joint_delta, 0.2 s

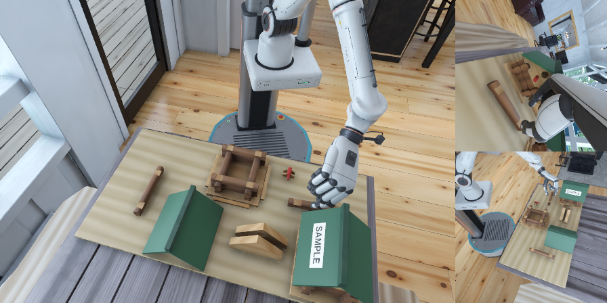R joints -13 35 99 -88 46 60, 736 -11 92, -2 -51 -86, 98 -16 8, 23, tips 21 35 176, 22 98 178, 9 62 105, -14 57 94, -31 55 84. Torso joints 473. Base. Camera 1177 -322 872, -63 7 -77, 10 99 0

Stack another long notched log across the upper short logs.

R464552437491609420501t500500500i499500500m500500500r500500500l501500499 B500500500
